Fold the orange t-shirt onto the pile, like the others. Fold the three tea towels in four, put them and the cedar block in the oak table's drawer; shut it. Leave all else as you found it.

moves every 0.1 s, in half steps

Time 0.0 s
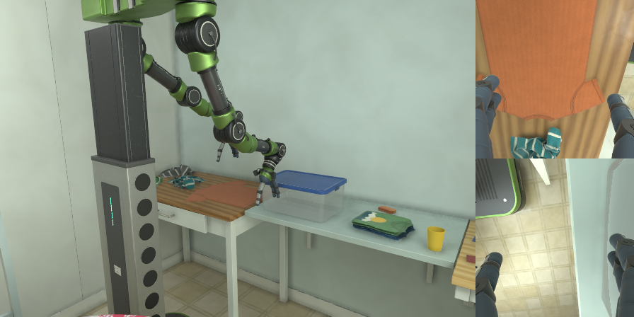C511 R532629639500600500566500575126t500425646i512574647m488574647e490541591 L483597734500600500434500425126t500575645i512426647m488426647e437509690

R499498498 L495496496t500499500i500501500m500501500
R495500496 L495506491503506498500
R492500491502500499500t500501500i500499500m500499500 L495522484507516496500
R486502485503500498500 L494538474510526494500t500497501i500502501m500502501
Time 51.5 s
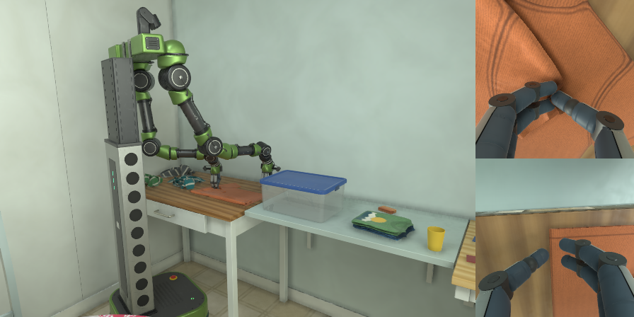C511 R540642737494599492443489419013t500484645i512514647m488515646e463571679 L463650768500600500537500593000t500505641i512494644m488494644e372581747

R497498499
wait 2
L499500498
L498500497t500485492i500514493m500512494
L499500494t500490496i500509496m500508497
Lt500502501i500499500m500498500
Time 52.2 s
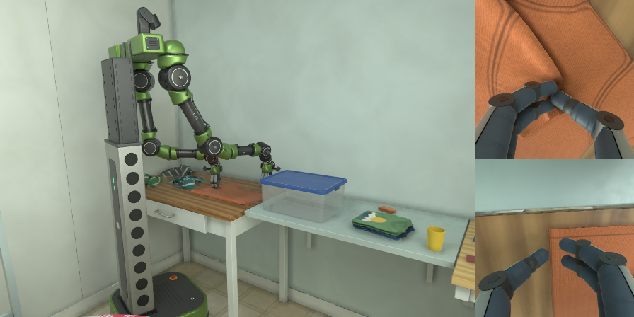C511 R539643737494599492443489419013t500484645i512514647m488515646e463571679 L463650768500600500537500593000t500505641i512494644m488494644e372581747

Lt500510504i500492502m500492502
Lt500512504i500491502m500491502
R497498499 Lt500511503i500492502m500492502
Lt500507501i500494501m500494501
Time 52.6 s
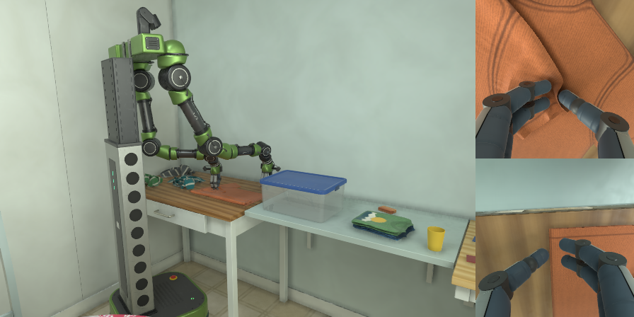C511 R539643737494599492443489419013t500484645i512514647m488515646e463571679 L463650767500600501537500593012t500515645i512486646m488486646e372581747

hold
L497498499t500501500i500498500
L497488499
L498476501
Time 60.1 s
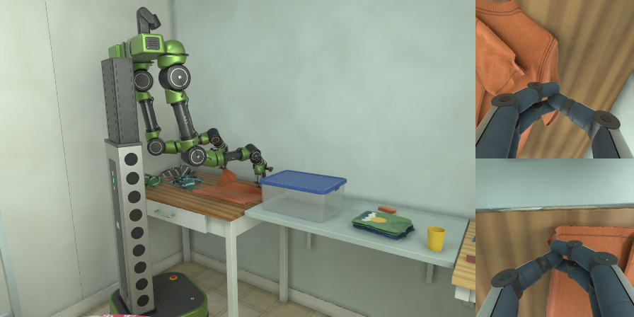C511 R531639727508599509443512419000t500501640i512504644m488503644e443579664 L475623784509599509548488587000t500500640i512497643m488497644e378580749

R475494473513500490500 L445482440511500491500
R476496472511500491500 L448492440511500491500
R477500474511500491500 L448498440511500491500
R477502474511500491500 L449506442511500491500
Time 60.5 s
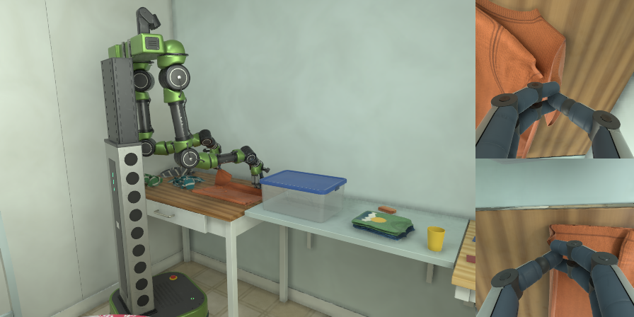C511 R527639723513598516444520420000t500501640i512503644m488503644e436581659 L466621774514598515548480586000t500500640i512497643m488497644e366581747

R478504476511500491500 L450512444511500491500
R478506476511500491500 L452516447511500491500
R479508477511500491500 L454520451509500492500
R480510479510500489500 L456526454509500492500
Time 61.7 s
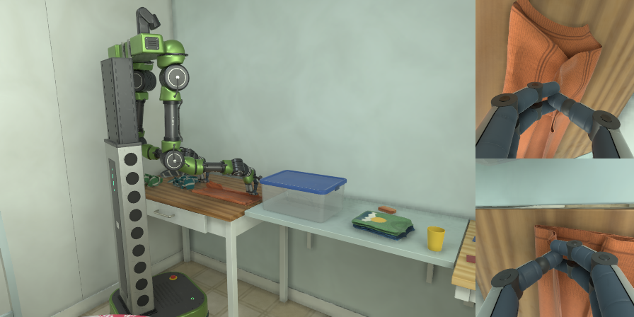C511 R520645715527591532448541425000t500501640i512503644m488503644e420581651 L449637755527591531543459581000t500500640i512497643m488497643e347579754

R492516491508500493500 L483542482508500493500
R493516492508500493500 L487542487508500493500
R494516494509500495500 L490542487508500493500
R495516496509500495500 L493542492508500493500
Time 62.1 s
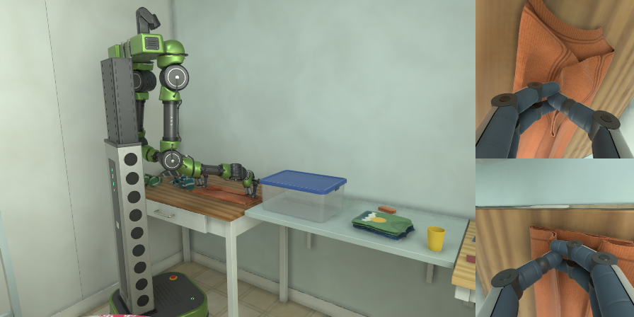C511 R520647714530588536450547427000t500501640i512503644m488503644e418581651 L448644753531588535542454578000t500500640i512497643m488497643e348579755

R498514497508500493500 L494540494506500494500
R498512497 L496530498505500497500
hold
hold
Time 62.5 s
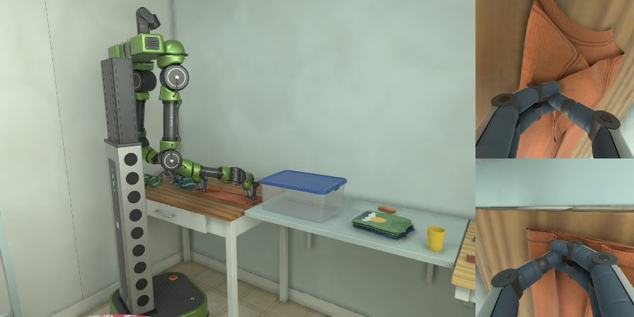C511 R520649714532587538451550428000t500501640i512503644m488503644e417581651 L447648752533587538541451577000t500500640i512497643m488497643e350579755

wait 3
R501496502t500513493i500488494m500487494 L499498503t500488494i500511495m500511495
R503496505t500503499i500495498m500495498 L501498506t500497499i500504499m500504498
R504494507t500492503i500505501m500505501 L502498508t500508504i500495502m500495502
R504496507t500487504i500508502m500509502 L503496505t500514505i500490503m500490503
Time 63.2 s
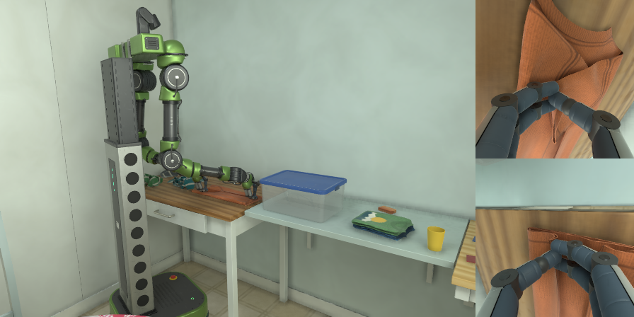C511 R520649714532587538451550428000t500498642i512505645m488504645e418581651 L447648753533587538541451577000t500502641i512496644m488496644e350579755

R503496505t500486504i500509502m500510502 L502496503i500490502m500490502
R502496503t500491503 L501496502
R498496501t500493501i500506501m500506501 L499496503t500506501i500495501m500494501
R498494501m500504500 L498496501
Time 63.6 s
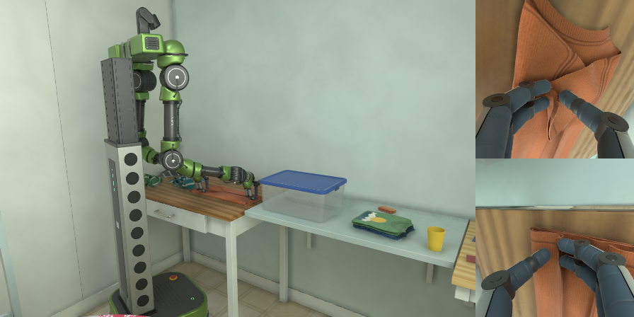C511 R521649715532587538451550428011t500486645i512513646m488513647e418581651 L448648754533587538541451577011t500515645i512486646m488486646e350579755

R497494499492500507500 L496494498493500504500m500498500
R495494496485500514500 L495494496484500512500
R493496492478500518500 L493494492478500518500i500499500
R488496488475500520500 L489494490475500520500
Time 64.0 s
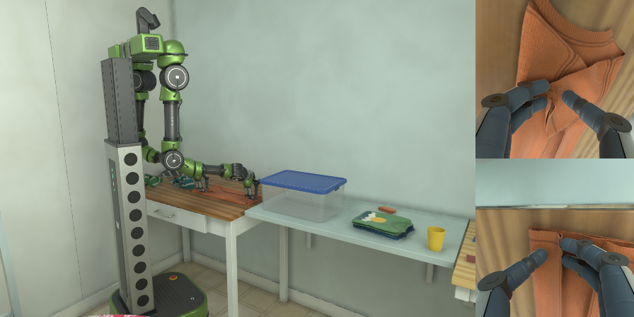C511 R520648715527591533449542425016t500483645i512516647m488516646e419581651 L447647753528591532543459580016t500517646i512485647m488484646e349579754

R486496485475502520500 L486494485475500520500
R484494481475502520500 L483494482475500520500
R480494479475502520500 L480494479475500520500
R479494477475500520500 L477494477476500519500
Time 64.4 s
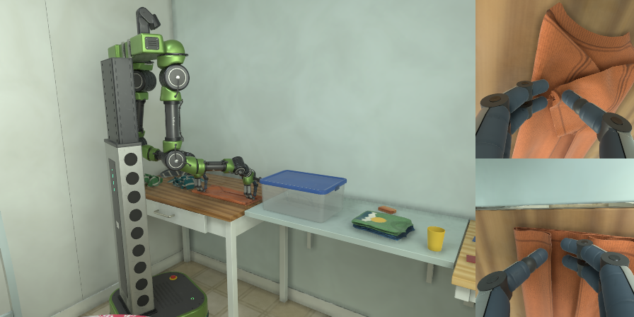C511 R517648712517597519444525421016t500483645i512516647m488516646e421581652 L445647750517597518547476585016t500517646i512484647m488484646e347579753

R478492476475500520500 L477494477476500519500
R478492476476500519500 L479492477478500518500
R482486481481500516500 L483488482481500516500
R485478486487500510500 L486480488487500510500
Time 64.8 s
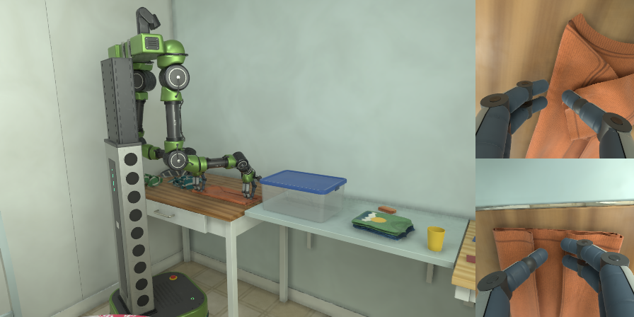C511 R514647708506600506443508419016t500483645i512516647m488516646e423581653 L441646746507600506549492587016t500517646i512484647m488484646e347579752

R485466495492500507500 L484470493491500508500
R485454498494500506500 L485458498494500506500
R483442503494500506500 L484448500494500506500
R486438504494500506500 L486444504494500506500
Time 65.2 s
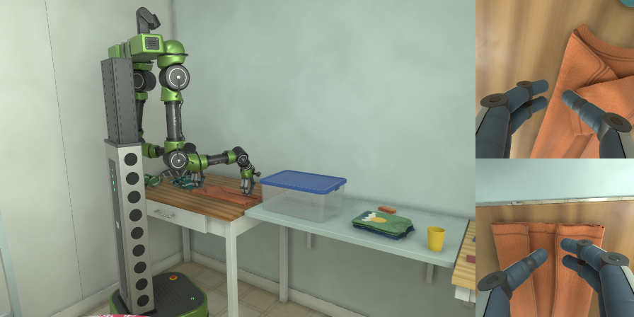C511 R512641707503600502442503418016t500483645i512516647m488516646e423581653 L439641746503600501549497587016t500517646i512484647m488484646e346579752

R490452503 L490456503
hold
R497490499498500501500
hold
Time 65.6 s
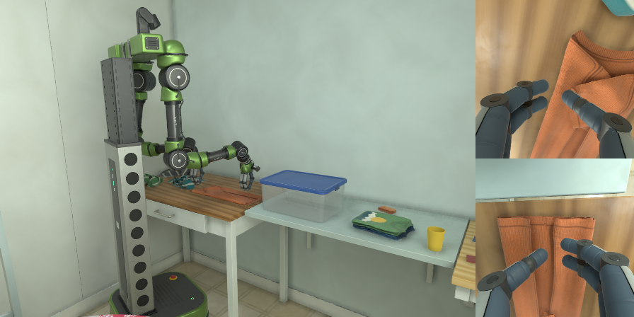C511 R510634708501600500442500418016t500483645i512516647m488516646e424581653 L438634746501600499549500587016t500517646i512484647m488484646e345579752

hold
hold
R503498501500488500500 L493490532499496498500
R507500500502474499500 L489480563501492497500
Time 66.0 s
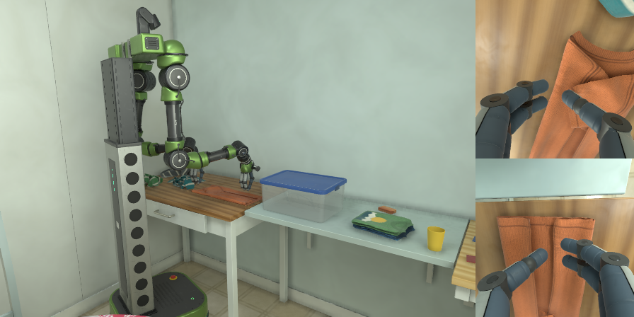C511 R511634708500600499445500417016t500483645i512516647m488516646e424581653 L438634748502600499548500588016t500517646i512484647m488484646e345578752

R511500498502464499500 L483474589501488497500
R511502498503462501500 L481472593503488498500
R511500498501460502500 L481472593503488498500
R512500500501460502500 L480472591503488498500
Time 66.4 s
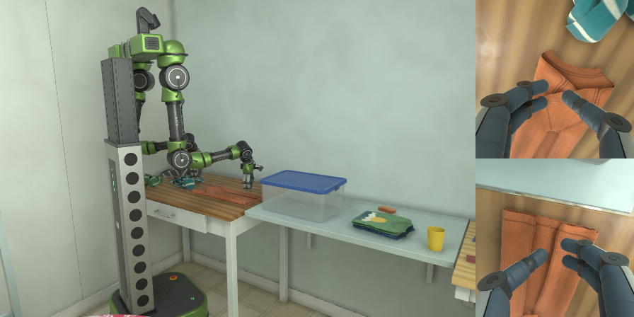C511 R513634708500600500464500407016t500483645i512516647m488516646e427581655 L435629764503600500542499591016t500517646i512484647m488484646e340578747

R511502498500460500500 L480474591503486498500
R511502498502462499500t500501500i500499500 L481474588503486498500
R510504497502462499500i500499500 L478476588503488498500
R510504497503460501500i500499500 L479476585503488498500
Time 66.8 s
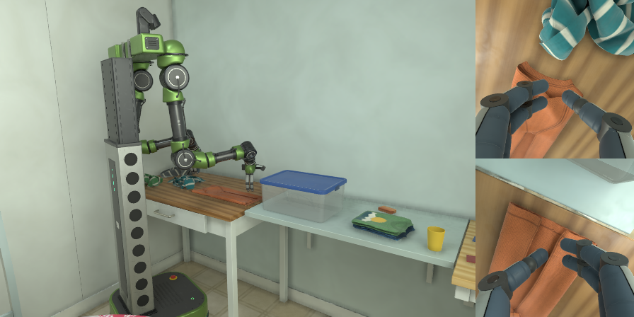C511 R515635707500600501486501401015t500483645i512515647m488516646e432581656 L432625778504600501535498594016t500517646i512484647m488484646e340577741

R509504499501460502500i500501500 L478476583503488498500
R509504499501460502500i500501500 L477478582503486498500
R508506498500462500500 L476478580503486498500
R508506498502462499500 L475480578503488498500
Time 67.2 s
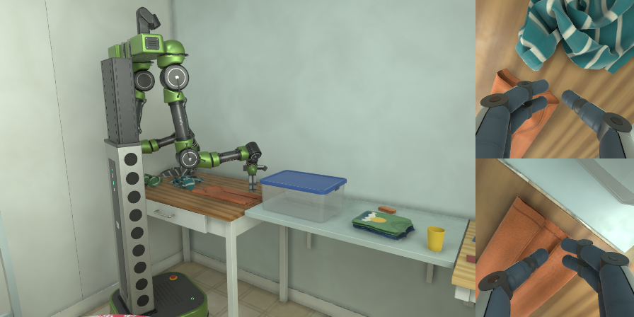C511 R516636707499600501508501400015t500484645i512516647m488516646e437581658 L429622792505600502528497596016t500517646i512484647m488484646e344578736

R506506499502460499500 L473480576503488498500
R506506499503460501500 L472482575503488498500
R504508500501460502500 L471482573503486498500
R504508500500460500500i500499500m500499500 L473482572502486499500
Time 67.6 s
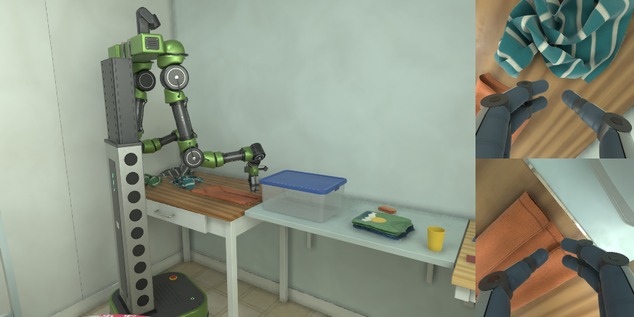C511 R518637707499600502528502404015t500484645i512516647m488516646e442580660 L425619803506600504522495597016t500517646i512484647m488484646e349579734

R504508500500462500500 L472484570502486499500
R503508498500462500500 L471484569502488499500
R503510498501462502500 L467486566503488498500
R502510499501460502500 L467486566504488500500
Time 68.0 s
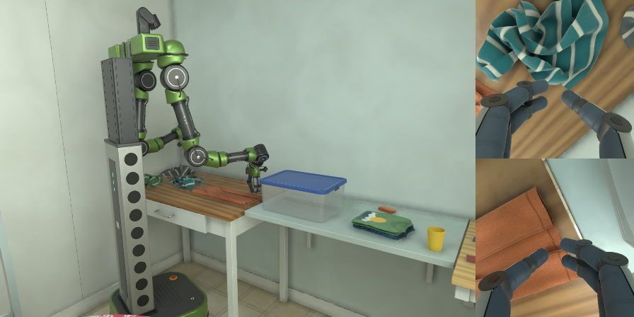C511 R519639707498600502551503414014t500484645i512515647m488515646e446579661 L420616816507600505514494599016t500517646i512484647m488484646e354580735

R502510499501460502500 L467488562504488500500
R500510500500460500500 L467488562503488498500
R502510499502460499500 L466490560503486498500
R499512498502462499500 L464490561502486499500
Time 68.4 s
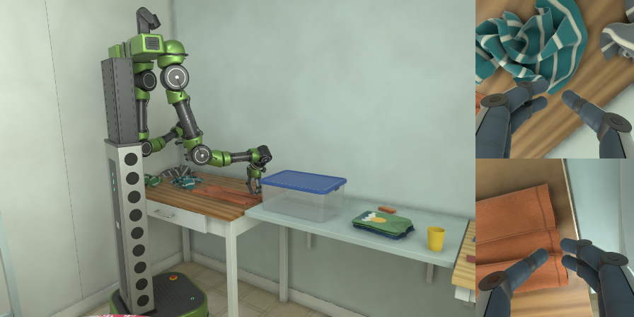C511 R519641707498600502569503428014t500484645i512515647m488515646e451578663 L415615826507600507507492599016t500517646i512484647m488484646e359580737

R499516498500474500500 L462490560502486499500
R497524499500486500500 L460492561500488500500
R499530498 L455492562500488500500
R499534498 L456492559500488500500
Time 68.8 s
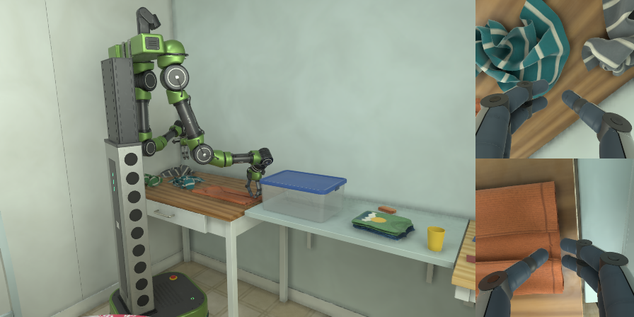C511 R519645707498600502575503434014t500484645i512515647m488515646e453577664 L408614837507599507499493600016t500517646i512484647m488484646e363581741

R499532498 L462494549500488500500
R499530498 L470496536500488500500
R497522499500500500500 L483496522
R500518500
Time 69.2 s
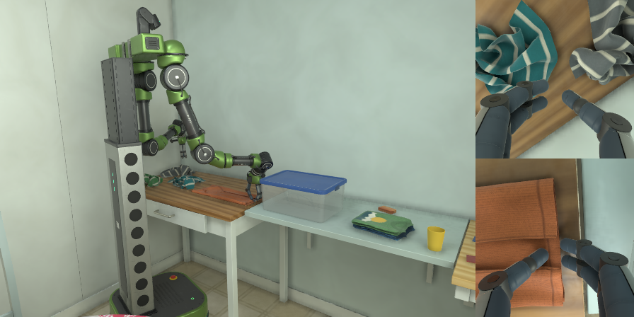C511 R519650707498600502575503434014t500484645i512515647m488515646e454577665 L404613843506600507494493600016t500517646i512484647m488484646e366581745

R499512498
R499510498
hold
R497506499
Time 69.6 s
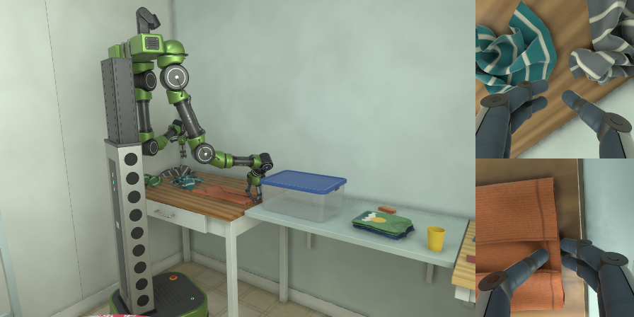C511 R519651707497600502575504434014t500484645i512515647m488515646e455576665 L404613843506600508493493600016t500517646i512484647m488484646e366581746

hold
hold
hold
Rt500499501
hold
L502498499
R499506498i500501500
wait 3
R497506499t500499500
R497504499t500511496i500491497m500491497
R496504500t500522489i500483493m500483493
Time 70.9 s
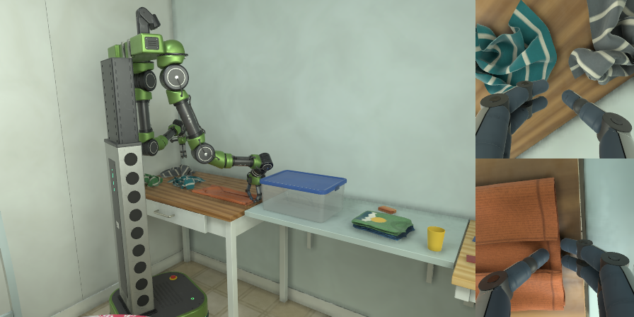C511 R519652707497600502575504434011t500486644i512514646m488514646e455576665 L404613843506600508493493600016t500517646i512484647m488484646e366581746

R496504500t500528484i500477489m500478489
R494500501t500521487i500482491m500482491
Rt500517490
R496498500i500485493
